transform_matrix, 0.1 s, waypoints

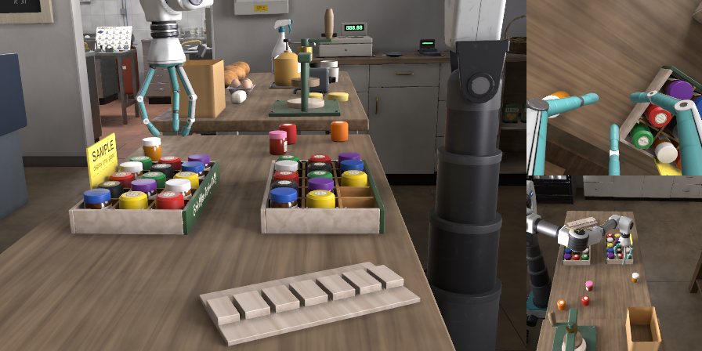R 639 -57 99, -1 0 -100, -9 100 0, 58, tips 0 -36 199, 31 18 199, -31 18 199. Base. Camera 215 1188 351, 17 -95 -27, -99 -17 -3
matrix: -0.996 -0.091 -0.006 0.639 -0.091 0.996 0.002 -0.057 0.006 0.002 -1.000 0.099; gripper: 0.058; thumb: 0.000 -0.036 0.199; index: 0.031 0.018 0.199; middle: -0.031 0.018 0.199
base: 0.000 0.000 0.000

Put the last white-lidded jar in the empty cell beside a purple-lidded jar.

matrix: -0.988 0.157 0.002 0.695 0.157 0.988 0.002 -0.118 -0.001 0.002 -1.000 0.093; thumb: 0.000 -0.035 0.199; index: 0.030 0.018 0.199; middle: -0.030 0.018 0.199
base: 0.001 0.000 0.000
